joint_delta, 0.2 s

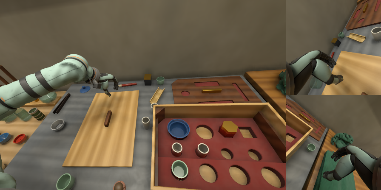R joints 43 103 -13 119 103 -76 64, 520 -361 172, 0 -1 -100, 100 0 0, 46, tips 13 10 104, 18 69 105, 3 69 105. L joints 31 93 -7 113 96 -72 51, 537 385 111, -1 -1 -100, -100 8 1, 35, tips 13 -15 104, 17 -62 105, 3 -63 105. Torso joints 119. Base. Head 25 28. Camera 234 39 464, 62 38 -69, 41 -90 -13

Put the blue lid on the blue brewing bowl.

R503499499500500497501500t500500500i500500500m500500500 L437506539418507538436492t500497499i500504499m500502500 B500500500
